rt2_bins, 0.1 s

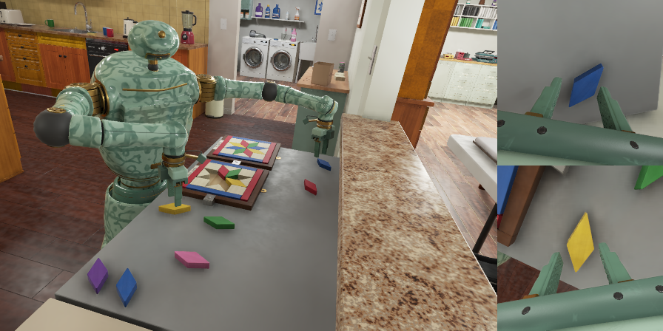R 495 -117 51, 0 0 -100, 98 -21 0, 53. L 553 588 63, 5 2 -100, -6 100 2, 52. Base. Camera 1255 -566 592, -64 64 -43, 68 73 8

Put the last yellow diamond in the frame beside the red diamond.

0 128 128 128 128 128 128 133 128 129 126 128 128 128 134 128 128 128
